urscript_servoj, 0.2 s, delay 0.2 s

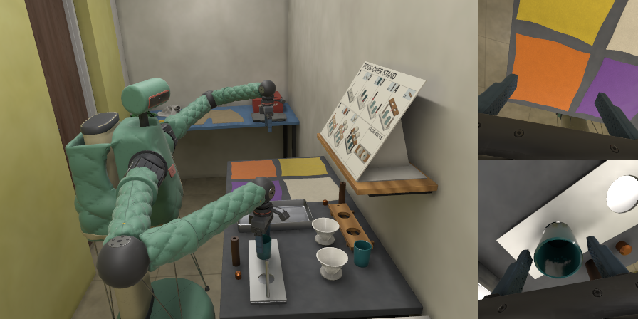R joints -38 95 39 135 93 -87 72, 505 -436 894, 0 0 -100, -42 -91 0, 78. L joints 108 66 -88 118 -75 103 -127, 636 352 1076, 0 0 -100, 0 -100 0, 110. Torso joints 539. Base. Camera 398 -1450 1626, 4 93 -38, 100 -6 -6
servoj([-0.6687, 1.6536, 0.6793, 2.3515, 1.6214, -1.5246, 1.2603]) # right
rq_move(74) # right
servoj([1.8877, 1.1503, -1.5398, 2.0528, -1.3076, 1.7901, -2.2078]) # left
rq_move(0) # left
set_torso([0.539])
set_base([0.000, 0.000, 0.0000])

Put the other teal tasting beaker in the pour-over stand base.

servoj([-0.6197, 1.6797, 0.7188, 2.3301, 1.6736, -1.5670, 1.2559]) # right
